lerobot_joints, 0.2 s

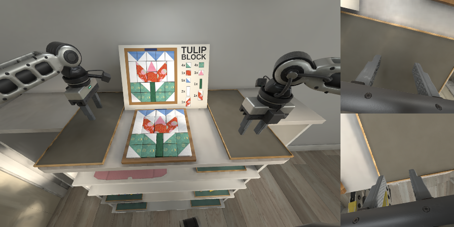R joints 124 80 -123 126 -85 87 52, 332 -326 93, 0 0 -100, -14 -99 0, 44. L joints 84 35 -77 77 83 -98 -58, 533 209 92, 0 0 -100, -99 15 0, 60. Torso joints 330. Base. Head -11 42. Camera 122 -15 409, 73 -14 -67, -18 -98 0
{"right_j1.pos": 124.1, "right_j2.pos": 80.1, "right_j3.pos": -122.9, "right_j4.pos": 125.8, "right_j5.pos": -84.8, "right_j6.pos": 87.4, "right_j7.pos": 52.2, "right_grip.pos": 40, "left_j1.pos": 84.1, "left_j2.pos": 35.4, "left_j3.pos": -77.1, "left_j4.pos": 76.9, "left_j5.pos": 83.0, "left_j6.pos": -98.1, "left_j7.pos": -58.1, "left_grip.pos": 55, "t1.pos": 330.0, "forward.pos": 0.0, "left.pos": 0.0, "turn_left.pos": 0.0, "pan.pos": -10.6, "tilt.pos": 42.3}

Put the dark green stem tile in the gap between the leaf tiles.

{"done": true}
